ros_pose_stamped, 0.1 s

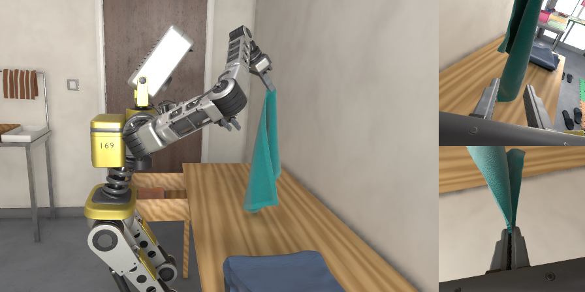R 492 -84 1291, 62 16 -76, -12 99 11, 3. L 425 152 1098, 32 -87 -37, -94 -34 -1, 36. Base. Camera 89 -1218 1363, 19 95 -24, 98 -19 5
right_pose: {position: {x: 0.4923, y: -0.0842, z: 1.2906}, orientation: {x: -0.040, y: 0.938, z: 0.073, w: 0.335}}
right_gripper: {position: 0.0026}
left_pose: {position: {x: 0.4255, y: 0.1516, z: 1.0979}, orientation: {x: 0.678, y: -0.478, z: 0.459, w: 0.319}}
left_gripper: {position: 0.0360}
base: {forward: 0.0000, left: 0.0000, turn_left: 0.000}

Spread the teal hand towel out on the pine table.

right_pose: {position: {x: 0.4921, y: -0.0843, z: 1.2909}, orientation: {x: -0.039, y: 0.938, z: 0.072, w: 0.335}}
right_gripper: {position: 0.0005}
